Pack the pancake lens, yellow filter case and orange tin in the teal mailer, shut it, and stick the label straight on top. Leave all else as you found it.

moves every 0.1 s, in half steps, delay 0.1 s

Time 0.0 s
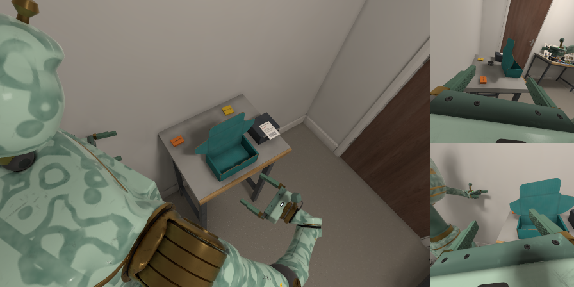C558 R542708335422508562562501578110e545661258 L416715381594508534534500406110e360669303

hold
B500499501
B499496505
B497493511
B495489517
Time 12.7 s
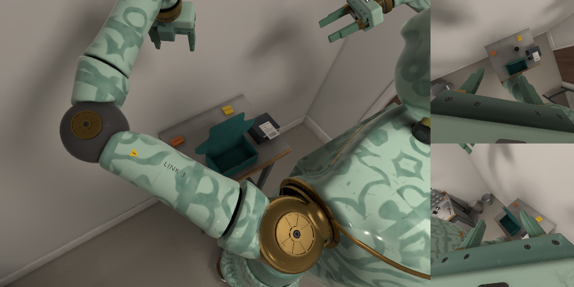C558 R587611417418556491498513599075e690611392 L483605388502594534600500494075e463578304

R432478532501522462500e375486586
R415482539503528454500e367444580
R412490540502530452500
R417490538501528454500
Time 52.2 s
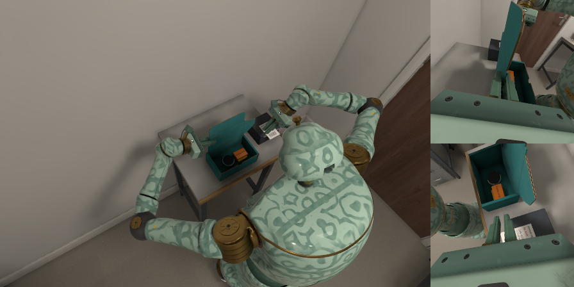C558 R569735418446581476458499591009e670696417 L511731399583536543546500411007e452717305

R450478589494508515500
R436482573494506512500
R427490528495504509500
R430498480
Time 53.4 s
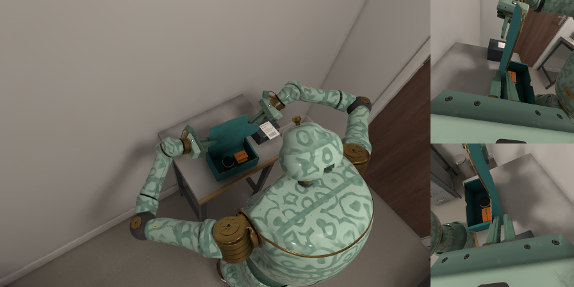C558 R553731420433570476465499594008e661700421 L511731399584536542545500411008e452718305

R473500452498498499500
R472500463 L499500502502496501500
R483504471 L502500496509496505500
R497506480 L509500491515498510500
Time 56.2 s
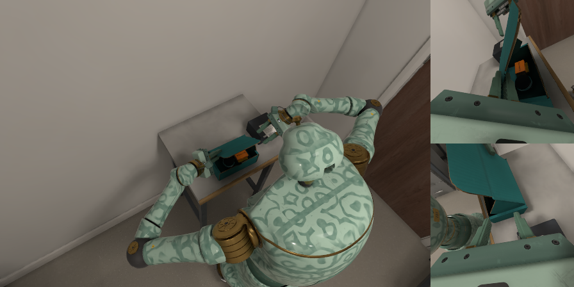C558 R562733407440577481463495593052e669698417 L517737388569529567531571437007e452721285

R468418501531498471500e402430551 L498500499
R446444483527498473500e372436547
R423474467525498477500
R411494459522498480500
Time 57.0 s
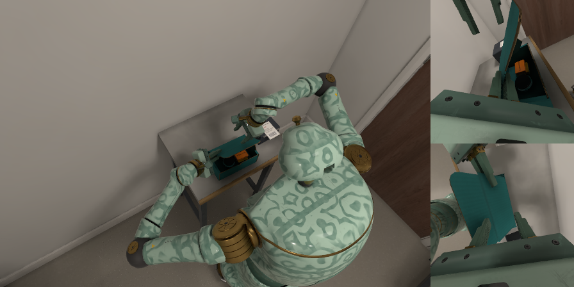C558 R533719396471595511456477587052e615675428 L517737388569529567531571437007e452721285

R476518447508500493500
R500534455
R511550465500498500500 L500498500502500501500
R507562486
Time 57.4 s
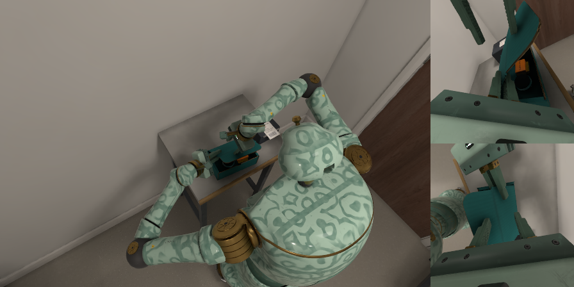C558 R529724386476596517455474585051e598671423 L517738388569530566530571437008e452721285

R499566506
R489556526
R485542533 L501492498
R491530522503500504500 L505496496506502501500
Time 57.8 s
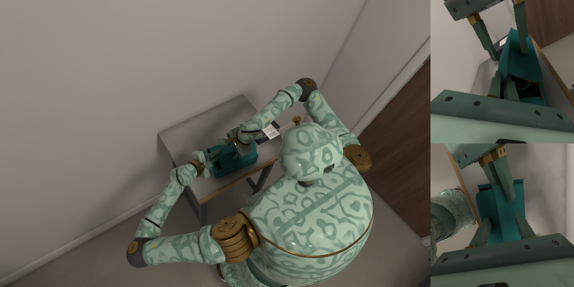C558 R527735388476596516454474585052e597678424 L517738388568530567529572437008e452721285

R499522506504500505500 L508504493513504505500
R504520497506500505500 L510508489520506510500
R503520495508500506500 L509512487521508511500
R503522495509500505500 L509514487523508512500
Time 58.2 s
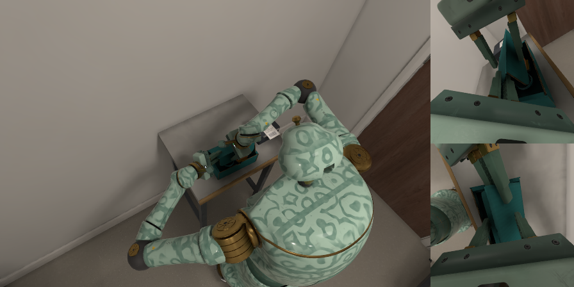C558 R527739389474595519455470584053e597681424 L518739387568527568524580445007e452723283

R503522495509500505500 L508514488523506512500
R505520496508500506500 L509512491521506511500
R504516497 L506512492516506508500
R506506492496500498500 L505508494509504505500
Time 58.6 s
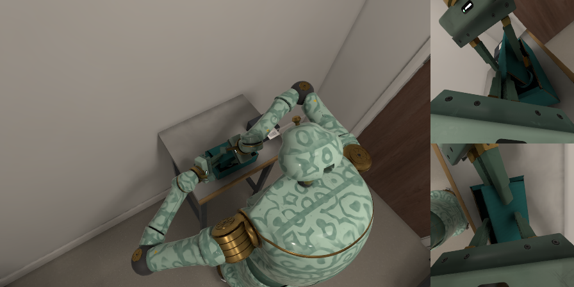C558 R528744387471592525456464582052e595682424 L519742385569521569515590458007e455727280

R510492485488500494500
R514482478480500490500
R516478472475500487500
R514484473475498487500
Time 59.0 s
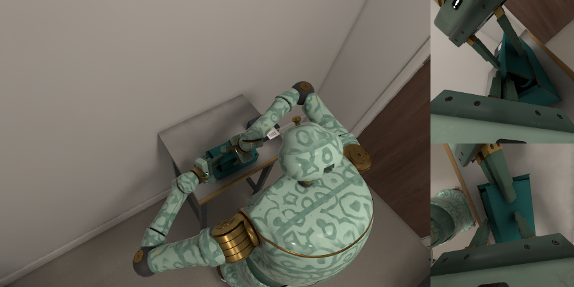C558 R530742384476596515454475585052e596683424 L519742385570520569513591460007e456729279

R510494480477500488500
R507500486482500491500
R505504491488500494500
R504504493 L499498502502500501500
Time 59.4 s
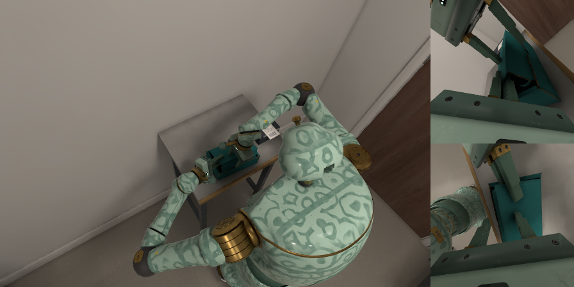C558 R532740380484599500453492588053e598685425 L519743385570521568513590459007e456729279

R505504496496500498500
hold
hold
L497496501502498501515
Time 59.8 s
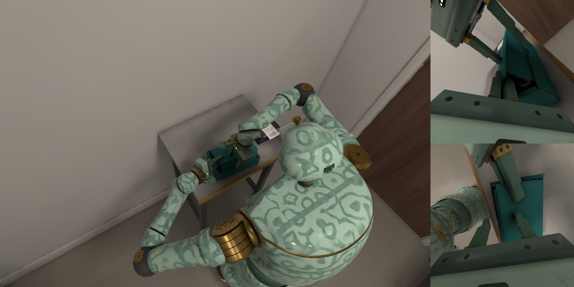C558 R532740380484599499453493588053e598686425 L519743385570520568513591460007e456729279

hold
L500498500500500500500
hold
L492496494
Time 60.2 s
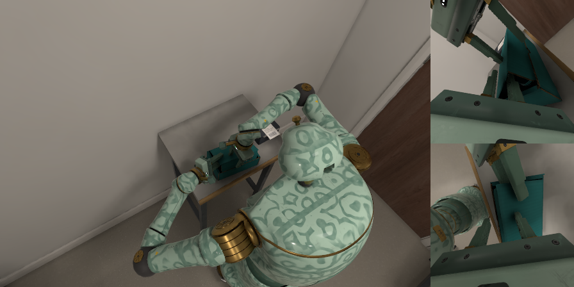C558 R532740380484599499453494588053e598686425 L519743385570521568513591460022e456729279

R502504496 L479494480
R503504495499500497500 L464492466
R502504496 L456490459496498500500
L455488466484492501500
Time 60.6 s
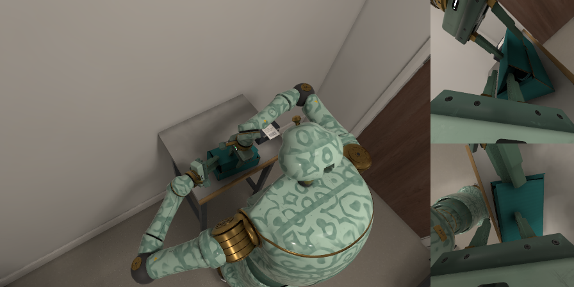C558 R532741379485599498453494588052e598686425 L513742380570521568513591459022e456726274

R501504498 L458484481470484501500
L464480491462478500500
R501506498 L467478494456476502500
R504506497 L469478495454474501500
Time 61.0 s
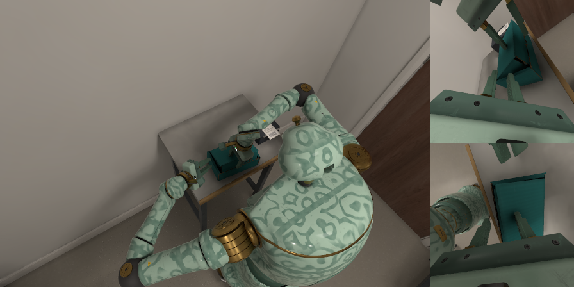C558 R532741379485599498453494588052e597686425 L504737376559541570519577439022e450709269

R504508497 L468478497453472500500
R504508497 L466480496454472501500
R501508498 L469480495456474502500
R501508498 L473482495461478502500
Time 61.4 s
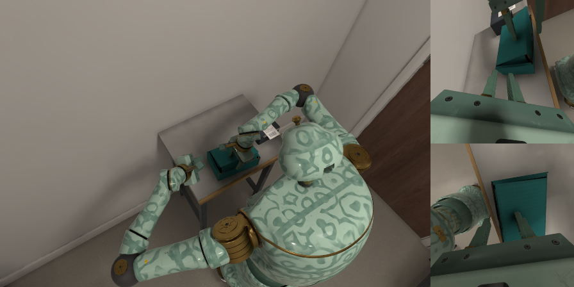C558 R532742379485599498453494588052e597687425 L497733375546561564531557423022e448704271

R501506498 L481486497470484501500
R501504498 L490490497482490500500
L496496498
hold
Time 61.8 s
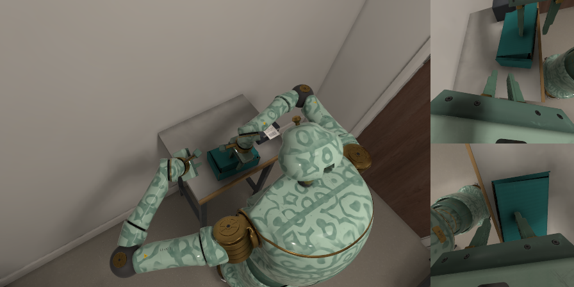C558 R533743378485599498453494588052e597688425 L494731375540573556539542418022e447702277

hold
hold
R502502501500502500500
R503506499500506500500
R501508498500510500500
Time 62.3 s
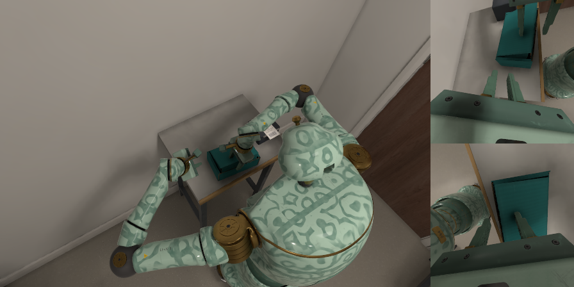C558 R533744378485599499454494589052e597688425 L494731374540573556539542418022e447702277

R501508498500508500500
R503510499500506500500
R504510497
R502510496
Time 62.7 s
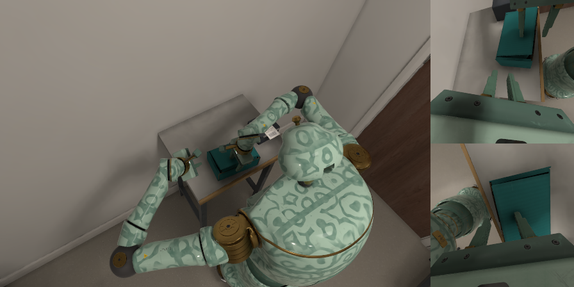C558 R533746378485599500458494591052e597689425 L494731374540573556539542418022e447702277

R502512496
R501512498
R501510498
R501510498
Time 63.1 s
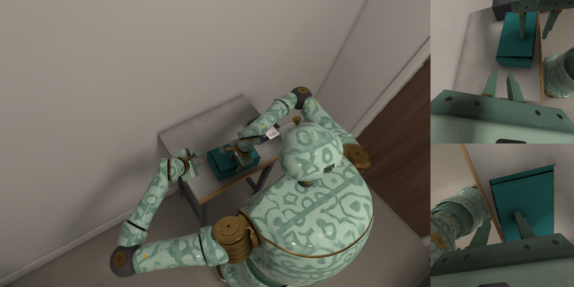C558 R533748378485599500459494591052e597691425 L494731374540573556539542418022e447702277

R501512498
R500512500
R500510500
R500510500
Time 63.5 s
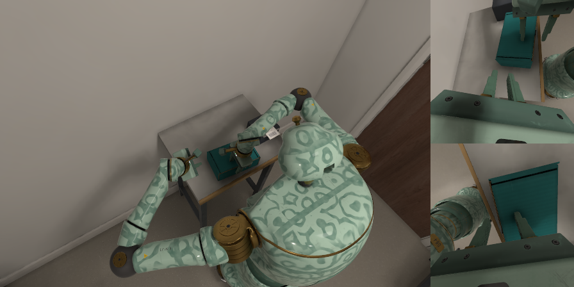C558 R533750378485599500458494591052e597692425 L494731374540573556539542418022e447702277

R500510500
R500512500
R500516500
R500500500
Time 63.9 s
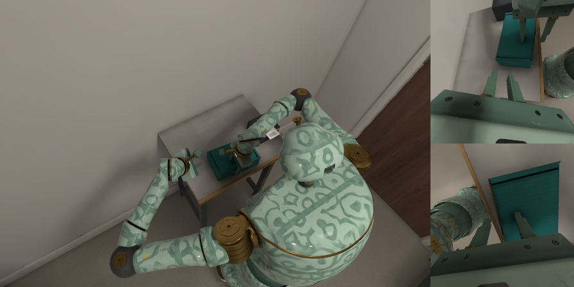C558 R533751378485599500459493591052e597692425 L494731374540573556539542418022e447702277

hold
hold
hold
hold
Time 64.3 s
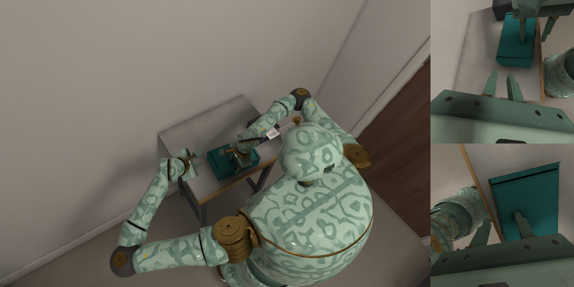C558 R533751378485599500459494591052e596692425 L494731374540573556539542418022e446702277

hold
R503478499
R503456499
R500444500
R501450498
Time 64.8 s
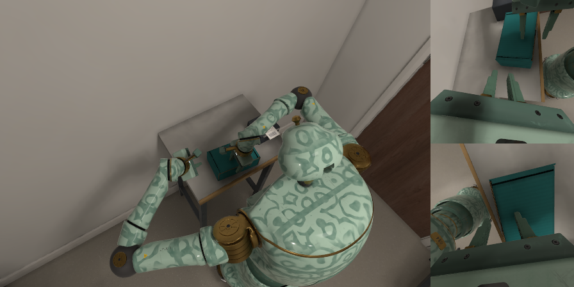C558 R533745378485599499459494591052e597688425 L494731375540573556539542418022e447702277

R500468500
hold
hold
R501500498
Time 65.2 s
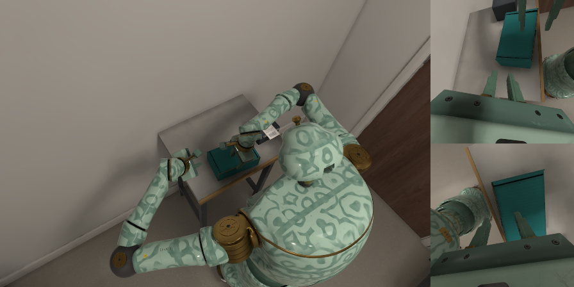C558 R533739378485599499459494591052e597685425 L494731374540573556539542418022e447702277

hold
hold
B497500500
B486502500
B472504500
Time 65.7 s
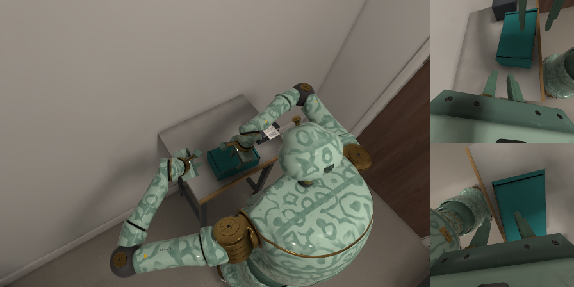C558 R533740377485599499459495591052e597685424 L494731374540573556539541418022e447702277

B459505500
B449506500
B443507499
B441508499
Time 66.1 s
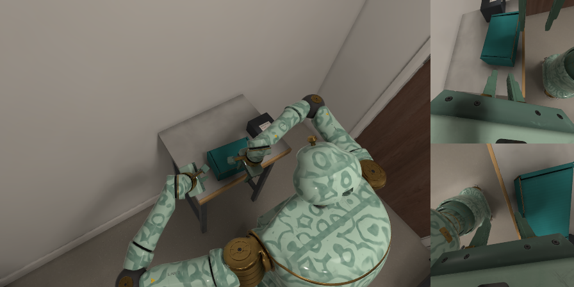C558 R541740360485599499459495591052e604685409 L502731357540573556539542418022e453702262

B444507500
B450506500
B461505500
B474503499
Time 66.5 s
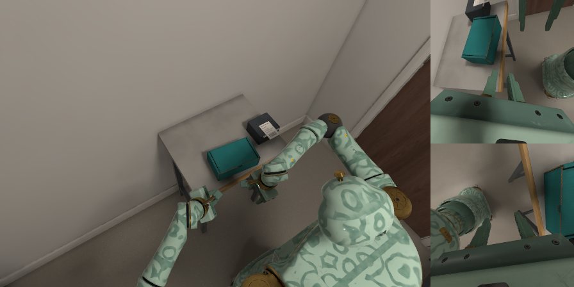C558 R552739336485599500459494591052e615685384 L513730333540573556539542418022e465702236

B488501500
hold
hold
hold
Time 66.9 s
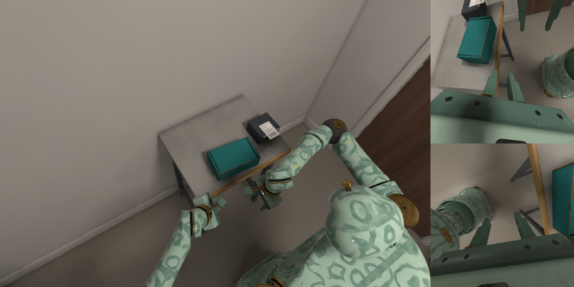C558 R553740335485599499459494591052e617685381 L513731331540573556539542418022e466702234

hold
hold
hold
R504500509495510504474 L498498517496498500500
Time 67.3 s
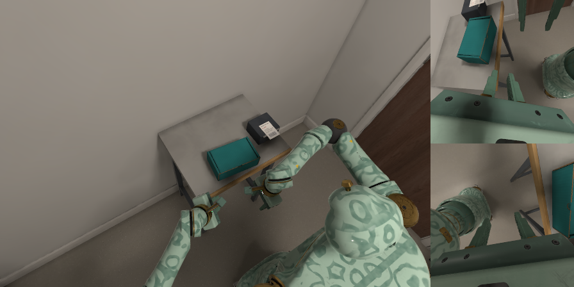C558 R553740334485599499459494591052e617685381 L514731331540573556539542418022e466702234

R512498520489522508500 L496496538488496501500
R519498532483536511500 L493494566481492502500
R524498541479546514500 L489492584476490503500
R526498547476552517500 L488490593473488504500
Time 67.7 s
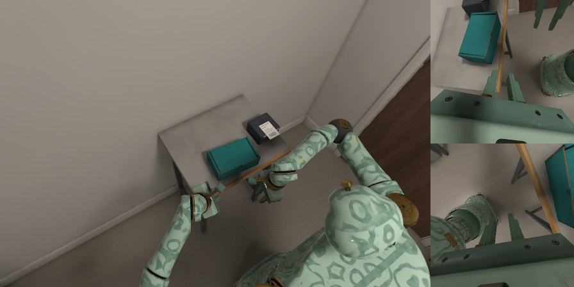C558 R556739339478597494478501598026e625689384 L512730341538578549542533416022e466704245

R526496549475554519500 L488488597473488504500
R526496549475554519500 L488488597474486502500
R526496549474554516500 L487488596474486502500
R525496551474554516500 L485490596473488504500
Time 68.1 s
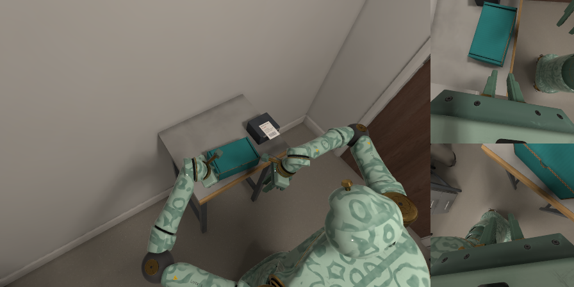C558 R562739352460591488521522595026e650701386 L509728365532589533550514415022e472697279

R525496551475556519500 L486488594473488504500
R527496552475554519500 L489490578479490502500
R527496552476554517500 L493492557486492502500
R525496553476554517500 L494496529
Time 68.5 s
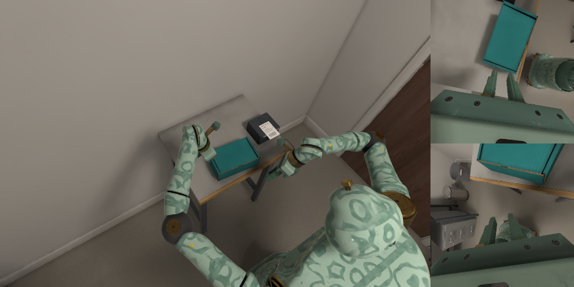C558 R567738362445583490549541577026e665707382 L508726380530593521555501417022e483689296

R524496555475556519500 L496498507499498502500
R526496554475554519500
R528494555476554517500 L500498500
R529494558476554517500
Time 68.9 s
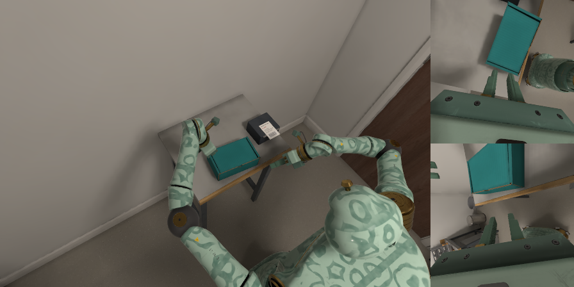C558 R574737376432573503568563538026e683710374 L507726383528594519556500417022e487687301

R529496558475556519500
R529496558475556519500
R530496556474556516500
R531496558476554517500
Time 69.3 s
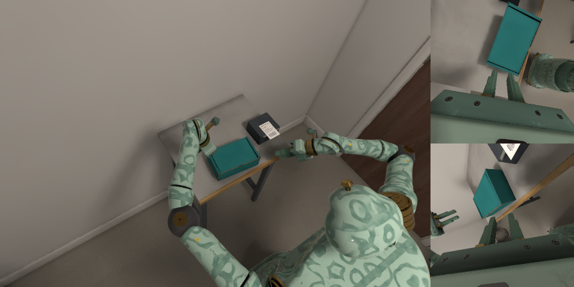C558 R580736387427566517567574501026e690710369 L507726383528594520556500417022e487687301

R533498559475554519500
R533500559475556519500
R531502558476554517500
R521516560479546514500e500510496
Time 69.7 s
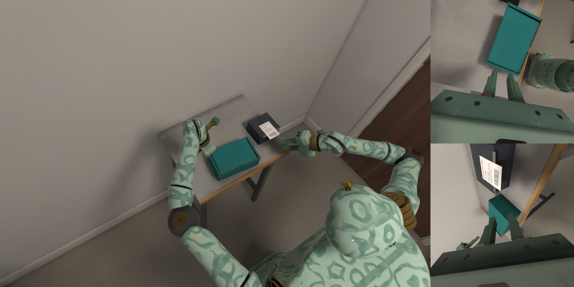C558 R587736401429561536546578458026e696710364 L507726383528594520556500417022e487687301

R509532556483536511500e488520501
R495540545490520506500
R489540530
R491524513
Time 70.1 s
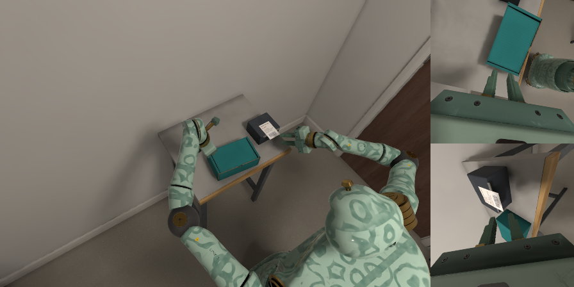C558 R588743411433561543534576445026e694714364 L507726383528594520556500417022e487687301

hold
R501498498
hold
R499500502
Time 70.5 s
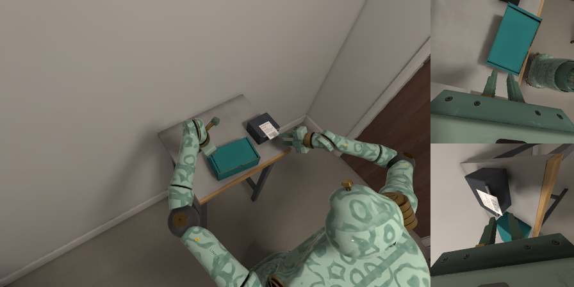C558 R587745412433561543534576445026e693716365 L507726383528594520556500417022e487687301

R497510510
R495520518500498500500
R493518523
R486510527
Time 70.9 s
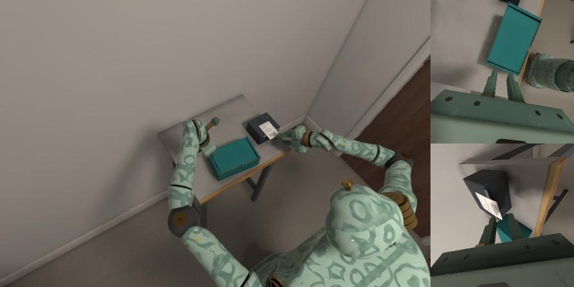C558 R586748414433561542534576445026e691717365 L507726383528594520556500417022e487687301

R485504526
R487502520
R494498512
hold
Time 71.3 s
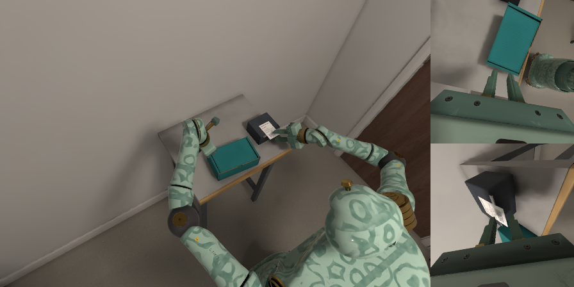C558 R583750420433561542534576445026e687720367 L507726383528594519556500417022e487687301

hold
hold
R501498498500498500474
R501496498
R500492500502500501500
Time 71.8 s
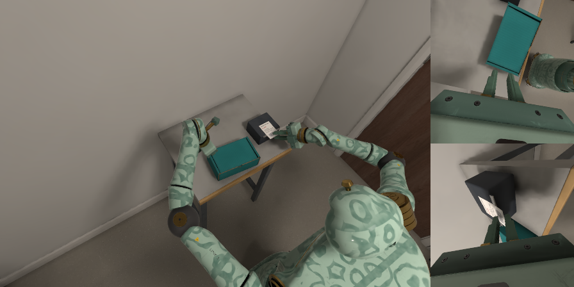C558 R583748420432560542534577446003e687720367 L507726383528594520556500417022e487687301

R501502498
R502504496
R502502496
R500492500
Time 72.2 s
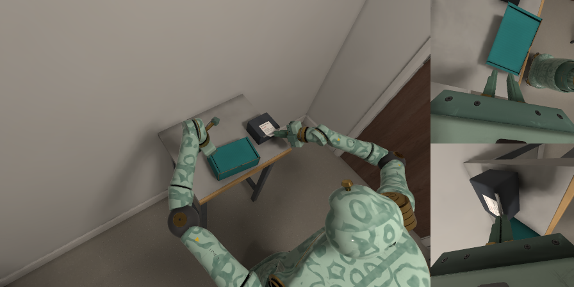C558 R583747420432559543534578447001e687720367 L507726383528594519556500417022e487687301

R498478504
R494462508
R491456513
R492448512
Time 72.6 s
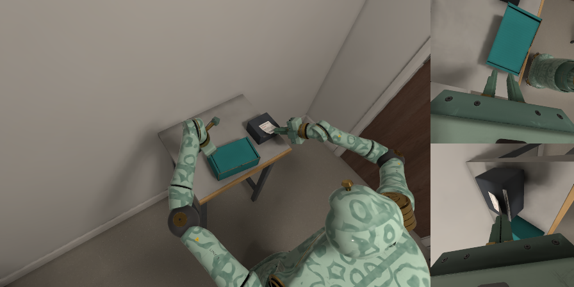C558 R582742422432560542534577446000e686718369 L507726383528594520556500417022e487687301

R492442507500498500500e488474519
R483440494500488500500
R472446481501476498500
R457466469501464498500
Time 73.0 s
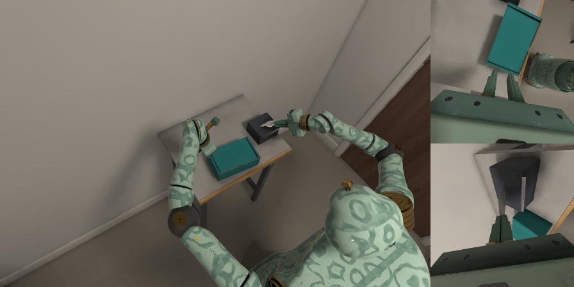C558 R579730422430560538538577448000e683714373 L507726383528594519556500417022e487687301

R446486466498456499500
R441496465498452499500
R441500465500452500500
R444500465500450500500
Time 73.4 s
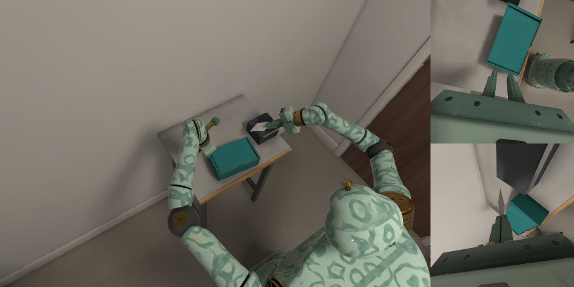C558 R567727415422562513554576462000e674713377 L507726383528594519556500417022e487687301

R444500465501450498500
R444498465501452498500
R446498466501452498500
R448498465501452498500
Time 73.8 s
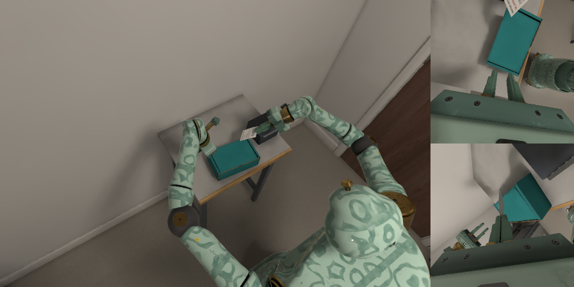C558 R555727408424562484564575484000e660712382 L507726383528594519556500417022e487687301

R448498465500452500500
R448500466500452500500
R448500466501452498500
R449500467501452498500
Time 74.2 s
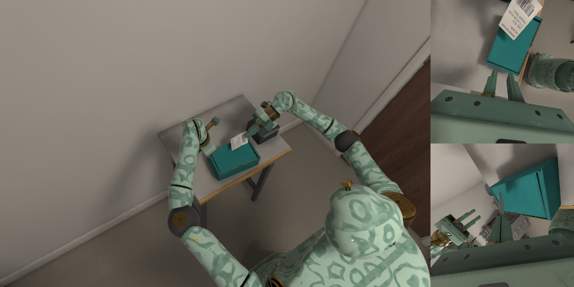C558 R542728400437563455566574511000e635705384 L507726383528594519556500417022e487687301

R454504472501456498500
R468518479502468501500
R481530488502482501500
R495524497
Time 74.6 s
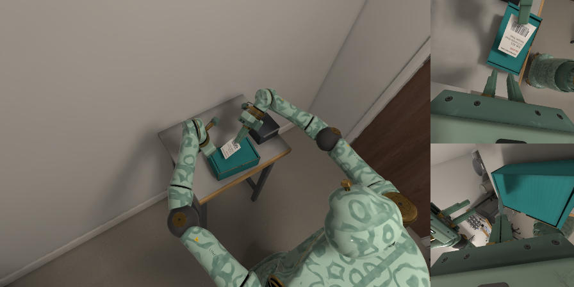C558 R534730395450563441562574526000e619699381 L507726383528594520556500417022e487687301

hold
hold
hold
R509512505 L510506503499502502500
